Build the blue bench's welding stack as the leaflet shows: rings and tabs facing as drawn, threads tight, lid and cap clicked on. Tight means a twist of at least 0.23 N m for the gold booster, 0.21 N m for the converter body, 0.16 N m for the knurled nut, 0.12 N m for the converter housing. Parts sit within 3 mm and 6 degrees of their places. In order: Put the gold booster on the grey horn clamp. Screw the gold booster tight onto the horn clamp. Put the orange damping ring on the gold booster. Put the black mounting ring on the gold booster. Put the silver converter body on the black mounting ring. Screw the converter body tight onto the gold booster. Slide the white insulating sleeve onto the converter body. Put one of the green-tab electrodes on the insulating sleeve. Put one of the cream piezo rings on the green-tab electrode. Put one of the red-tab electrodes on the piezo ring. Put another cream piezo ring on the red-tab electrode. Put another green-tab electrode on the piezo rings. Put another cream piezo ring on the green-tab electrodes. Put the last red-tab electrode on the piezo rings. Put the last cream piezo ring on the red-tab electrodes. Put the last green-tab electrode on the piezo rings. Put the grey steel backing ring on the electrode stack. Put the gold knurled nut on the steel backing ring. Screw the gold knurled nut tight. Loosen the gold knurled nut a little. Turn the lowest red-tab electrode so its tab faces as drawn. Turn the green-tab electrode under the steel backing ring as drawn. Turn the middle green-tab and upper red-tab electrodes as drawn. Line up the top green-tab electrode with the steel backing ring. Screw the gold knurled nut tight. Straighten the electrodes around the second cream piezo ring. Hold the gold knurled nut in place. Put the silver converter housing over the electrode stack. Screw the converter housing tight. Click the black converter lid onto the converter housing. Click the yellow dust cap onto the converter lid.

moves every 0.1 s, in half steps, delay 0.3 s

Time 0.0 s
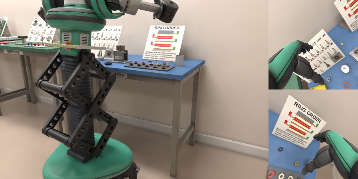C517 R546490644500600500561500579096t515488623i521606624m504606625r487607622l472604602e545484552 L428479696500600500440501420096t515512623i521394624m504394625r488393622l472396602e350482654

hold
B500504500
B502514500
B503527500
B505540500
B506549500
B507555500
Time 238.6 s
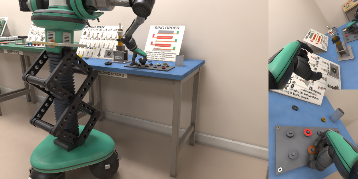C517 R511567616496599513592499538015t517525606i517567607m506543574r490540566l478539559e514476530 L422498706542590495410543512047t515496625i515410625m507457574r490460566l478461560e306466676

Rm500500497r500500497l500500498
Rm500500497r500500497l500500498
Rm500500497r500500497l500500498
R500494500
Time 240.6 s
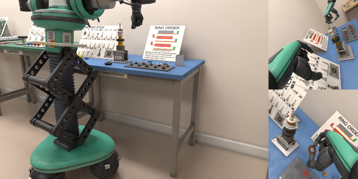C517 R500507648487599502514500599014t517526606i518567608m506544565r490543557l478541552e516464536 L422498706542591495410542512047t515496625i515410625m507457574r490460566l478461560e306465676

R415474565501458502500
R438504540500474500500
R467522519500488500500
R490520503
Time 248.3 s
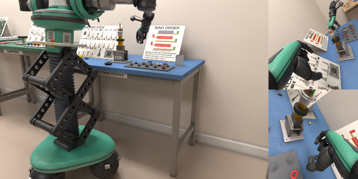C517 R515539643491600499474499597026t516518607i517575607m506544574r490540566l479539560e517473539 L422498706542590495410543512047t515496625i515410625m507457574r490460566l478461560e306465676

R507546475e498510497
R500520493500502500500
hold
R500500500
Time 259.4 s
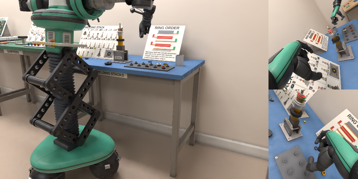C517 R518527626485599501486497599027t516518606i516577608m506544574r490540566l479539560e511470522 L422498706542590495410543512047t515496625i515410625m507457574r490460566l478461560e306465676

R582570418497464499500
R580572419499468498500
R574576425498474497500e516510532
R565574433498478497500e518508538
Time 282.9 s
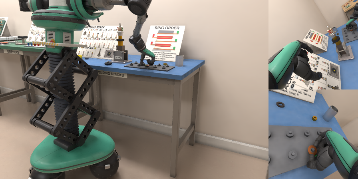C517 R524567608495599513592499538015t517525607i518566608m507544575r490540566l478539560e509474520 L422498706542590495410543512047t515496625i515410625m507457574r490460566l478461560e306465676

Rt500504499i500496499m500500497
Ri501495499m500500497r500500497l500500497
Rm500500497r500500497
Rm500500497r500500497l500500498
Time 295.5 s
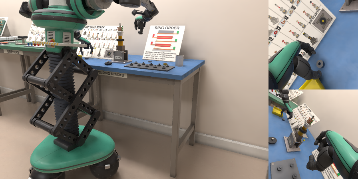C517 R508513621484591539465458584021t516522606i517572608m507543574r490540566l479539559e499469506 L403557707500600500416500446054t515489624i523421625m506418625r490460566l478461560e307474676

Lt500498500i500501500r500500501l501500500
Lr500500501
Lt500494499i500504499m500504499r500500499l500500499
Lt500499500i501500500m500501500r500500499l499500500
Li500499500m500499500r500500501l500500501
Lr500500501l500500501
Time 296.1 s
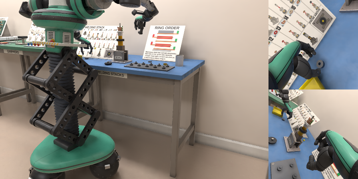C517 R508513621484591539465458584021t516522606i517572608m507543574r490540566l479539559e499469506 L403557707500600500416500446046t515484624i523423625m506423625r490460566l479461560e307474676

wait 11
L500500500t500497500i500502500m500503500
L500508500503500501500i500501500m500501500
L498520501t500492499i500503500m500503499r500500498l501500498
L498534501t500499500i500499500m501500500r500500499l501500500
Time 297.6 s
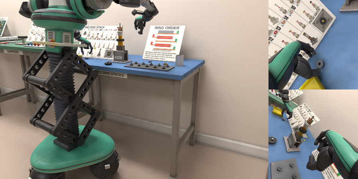C517 R508513621484591539465458584021t516522606i517572608m507543574r490540566l479539559e499469506 L403557707500600500416500446044t515483624i524424625m506424625r490460566l478461560e307474676

L500542500t500497500i500502500m500502500l500500499
L502536499t500501500r500500501l500500501
L500524500t500498500m500501500
L500510500t500493499i500503500m500503500r500500498l500500499
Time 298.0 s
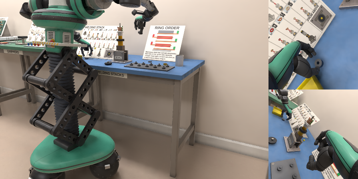C517 R508513621484591539465458584021t516522606i517572608m507543574r490540566l479539559e499469506 L403562707500600501416501446038t515478624i524425625m507425625r490460565l479461559e307476677

Lt500496500i500504500m500504500r500499500l501500500
Lt500502500i500504500m500504500r500500501
Li500504500m500504500r500500501l500500501
Li500504500m500504500
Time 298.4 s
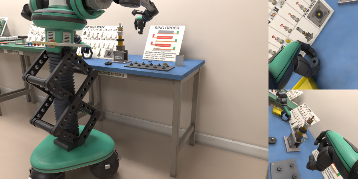C517 R508513621484591539465458584021t516522606i517572608m507543574r490540566l479539559e499469506 L403566707500600501416501446031t515474624i523428625m506428625r490460565l479461559e309479678

Li500504500m500504500
Li500505500m500504500
Li500505500m500504500
Li500505500m500505500
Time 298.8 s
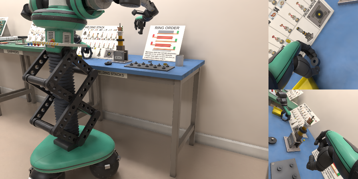C517 R508513621484591539465458584021t516522606i517572608m507543574r490540566l479539559e499469506 L403566707500600501416501446029t515478624i524434625m506434625r490460566l479461560e309479678

Li500500499m500505500
Li500501500m501500500
Lt500494499i500502499m500500499l500500499
Lt501490498i499505499m500502498r500500497l501500497
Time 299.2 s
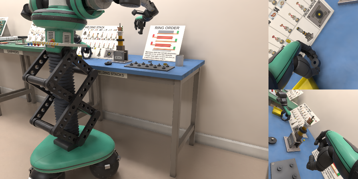C517 R508513621484591539465458584021t516522606i517572608m507543574r490540566l479539559e499469506 L403566707500600501416501446026t515479624i524438625m506439625r490460566l479461560e309479678

Lt500494499i500503499m499502499
Lt501494499i499503499m500503499r500500497l501500497
Lt501493499i499504499r500500497l500500497
Lt501492499r500500497
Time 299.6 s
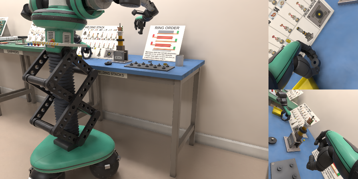C517 R508513621484591539465458584021t516522606i517572608m507543574r490540566l479539559e499469506 L403566707500600501416501446024t515477624i524438625m506438625r490460564l479461557e309479678

Lr500500497l500499498
Lt500492499i500505499m499504499r500500497l501499498
Ll501499498
Lr500499498l500499498
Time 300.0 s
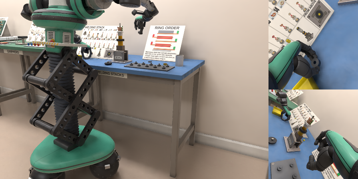C517 R508513621484591539465458584021t516522606i517572608m507543574r490540566l479539559e499469506 L403566707500600501416501446024t515477624i523438625m507438625r490460560l479461554e309479678

Lt500491498
hold
Lr499499499l500499499
hold
Lt501490498i499505498m500504498r500499499
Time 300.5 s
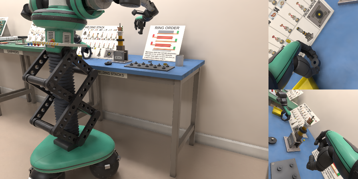C517 R508513621484591539465458584021t516522606i517572608m507543574r490540566l479539559e499469506 L403566707500600501416501446023t515477624i524439625m506439625r490459557l478459551e309479678

L500492500r500498499
L500478500
L503448501
L509420499
L524394498
L541380495
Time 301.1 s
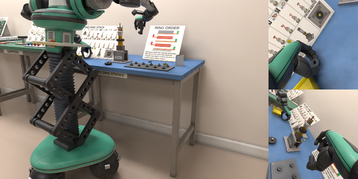C517 R508513621484591539465458584021t516522606i517572608m507543574r490540566l479539559e499469506 L403563708500600501416501446023t515477624i524439625m506439625r490457556l478458551e308477677

L560378491
L574384488
L582392483e560520548
L589398479
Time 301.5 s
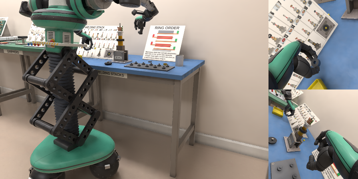C517 R508513621484591539465458584021t516522606i517572608m507543574r490540566l479539559e499469506 L407545707500600501416501445023t515477624i524439625m506439625r490457556l478458551e307473676

L594404471
L599410464
L601414458
L602420453
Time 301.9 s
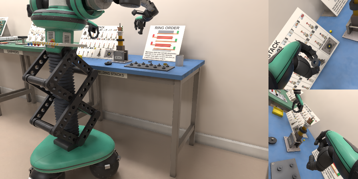C517 R508513621484591539465458584021t516522606i517572608m507543574r490540566l479539559e499469506 L426519703500600501416501445023t515477624i524439625m506439625r490457556l478458551e323478688

L602426446e631482531
L602430437
L600436429
L597446423
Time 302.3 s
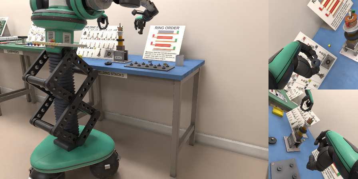C517 R508513621484591539465458584021t516522606i517572608m507543574r490540566l479539559e499469506 L447502694500600500416500445023t515477624i524439625m506439625r490457556l478458551e349478697

L592464419
L580482422e602476476
L552504442
L524520470
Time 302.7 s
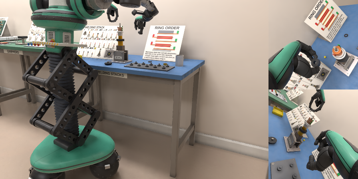C517 R508513621484591539465458584021t516522606i517572608m507543574r490540566l479539559e499469506 L468490679500600500416500445023t515477624i524439625m506439625r490457556l478458551e376472696

L507518489
hold
hold
hold
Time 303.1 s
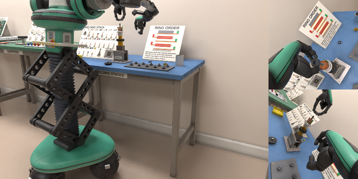C517 R509513621484591539465458584021t516522606i517572608m507543574r490540566l479539559e499469506 L477491669500600500416500445023t515477624i524439625m506439625r490457556l478458551e385471694

L499506503
L500512504
L499514503
L498510501
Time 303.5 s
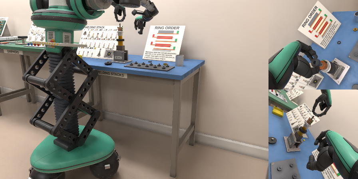C517 R508513621484591539465458584021t516522606i517572608m507543574r490540566l479539559e499469506 L477492669501600500416501445023t515477624i524439625m506439625r490457556l478458551e385472694

Lt500489498i498506499
L500502500
hold
hold
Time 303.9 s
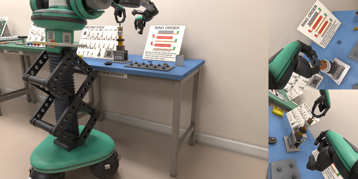C517 R508513621484591539465458584021t516522606i517572608m507543574r490540566l479539559e499469506 L477495669501600500416501445023t515477624i524439625m506439625r490457556l478458551e384473694

R500500500 L500512500
L500524500
L498530501
L498524501t500492498i499505498m500503499
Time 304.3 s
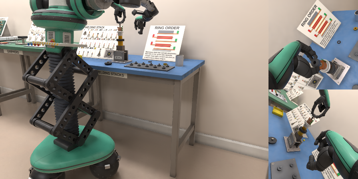C517 R508513621484591539465458584021t516522606i517572608m507543574r490540566l479539559e499469506 L477495669501600500416501445023t515477624i523439626m506439625r490457556l478458551e384473694

L500514500t500497500i500502500m500501500
L500504500t500501500i500499500m500499500
Lt500501500i500499500m500499500
Lt500501500i500498500m500498500
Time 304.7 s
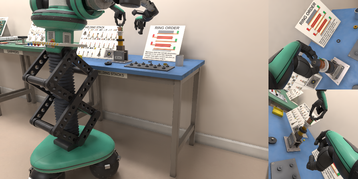C517 R508513621484591539465458584021t516522606i517572608m507543574r490540566l479539559e499469506 L477501669500600500416500445023t515477624i523439626m506438625r490457556l478458551e383476694

Lt500502500i500497500m500497500
Lt500505500i500493500m500493500r500501501l500501501
Lt500504500i500491500m500492500r500500503
Lt500501500r500502506l500502505
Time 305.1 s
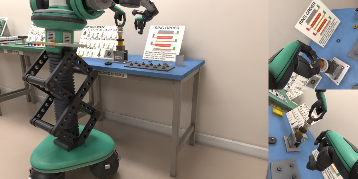C517 R508513621484591539465458584021t516522606i517572608m507543574r490540566l479539559e499469506 L477501669501600500416501445027t515479624i524437626m506437625r490457556l478458551e383476694

Lt500497500r500501503l500501503
Lt500496500r500503504l501501505
Lr500502504l501501504
Ll501501504
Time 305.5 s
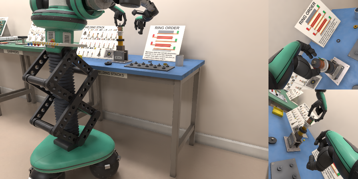C517 R508513621484591539465458584021t516522606i517572608m507543574r490540566l479539559e499469506 L477501669501600500416501445039t515482624i524428626m506428625r490458560l478460554e383476694

Lr500500502
Lr500499501
Lr500499501
hold
